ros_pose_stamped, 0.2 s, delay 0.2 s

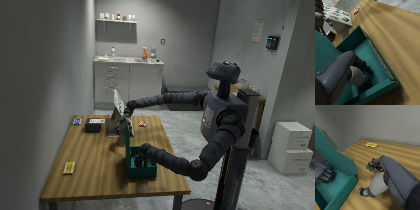R 613 -176 137, -26 69 -67, 94 33 -2, 62, tips 15 8 125, 21 85 125, 4 86 126, -12 86 121, -27 88 109. L 502 82 16, 0 -1 -100, -6 100 -1, 0, tips 12 -41 121, 22 -47 124, 3 -49 124, -13 -51 122, -28 -53 109. Base. Camera 654 1284 861, -16 -93 -34, -99 14 8
right_pose: {position: {x: 0.6125, y: -0.1763, z: 0.1367}, orientation: {x: -0.534, y: -0.743, z: -0.224, w: 0.335}}
right_gripper: {position: 0.0623}
right_thumb: {thumb_x: 0.0148, thumb_y: 0.0081, thumb_z: 0.1248}
right_index: {index_x: 0.0209, index_y: 0.0854, index_z: 0.1253}
right_middle: {middle_x: 0.0041, middle_y: 0.0856, middle_z: 0.1256}
right_ring: {ring_x: -0.0123, ring_y: 0.0863, ring_z: 0.1212}
right_little: {little_x: -0.0273, little_y: 0.0882, little_z: 0.1095}
left_pose: {position: {x: 0.5018, y: 0.0823, z: 0.0161}, orientation: {x: -0.028, y: 1.000, z: -0.004, w: 0.002}}
left_gripper: {position: 0.0000}
left_thumb: {thumb_x: 0.0117, thumb_y: -0.0409, thumb_z: 0.1212}
left_index: {index_x: 0.0217, index_y: -0.0466, index_z: 0.1244}
left_middle: {middle_x: 0.0028, middle_y: -0.0486, middle_z: 0.1240}
left_ring: {ring_x: -0.0128, ring_y: -0.0508, ring_z: 0.1220}
left_little: {little_x: -0.0276, little_y: -0.0528, little_z: 0.1088}
base: {forward: 0.0000, left: 0.0000, turn_left: 0.000}

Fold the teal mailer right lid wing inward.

right_pose: {position: {x: 0.6447, y: -0.1675, z: 0.1333}, orientation: {x: -0.621, y: -0.635, z: -0.251, w: 0.384}}
right_thumb: {thumb_x: 0.0149, thumb_y: 0.0082, thumb_z: 0.1248}
right_index: {index_x: 0.0209, index_y: 0.0856, index_z: 0.1253}
right_middle: {middle_x: 0.0040, middle_y: 0.0857, middle_z: 0.1256}
right_ring: {ring_x: -0.0123, ring_y: 0.0863, ring_z: 0.1211}
left_pose: {position: {x: 0.5016, y: 0.0855, z: 0.0061}, orientation: {x: -0.028, y: 1.000, z: 0.001, w: -0.002}}
left_thumb: {thumb_x: 0.0119, thumb_y: -0.0422, thumb_z: 0.1206}
left_index: {index_x: 0.0222, index_y: -0.0492, index_z: 0.1253}
left_middle: {middle_x: 0.0026, middle_y: -0.0520, middle_z: 0.1263}
left_little: {little_x: -0.0276, little_y: -0.0527, little_z: 0.1087}
